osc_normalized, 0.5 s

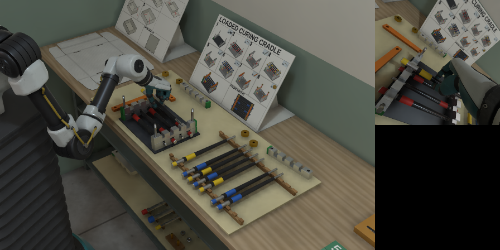R 464 -331 93, 0 0 -100, 91 -42 0, 2, tips 15 35 124, 16 58 125, 7 45 62, -10 42 56, -22 42 51. Base. Camera -828 -1203 1138, 70 41 -59, 50 -87 0

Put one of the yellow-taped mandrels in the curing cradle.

[0.002, -0.002, -0.171, 0.000, 0.000, 0.000, 1.00, 0.000, 0.000, 0.000, 0.000, 0.000, 0.000, 0.000, 0.000, 0.000, 0.000, 0.000, 0.000, 0.000, 0.000, 0.000, 0.000, 0.000, 0.000]
